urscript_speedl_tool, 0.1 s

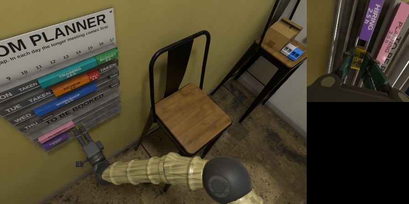R -248 814 344, -62 0 78, 0 -100 0, 25. Base. Camera 1633, 9 84 54, 99 -11 0

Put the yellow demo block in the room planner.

speedl(in_tool([0.006, 0.000, -0.042, 0.00, 0.00, 0.00]), a=5)
rq_move(254)
set_base([0.000, 0.000, 0.00])
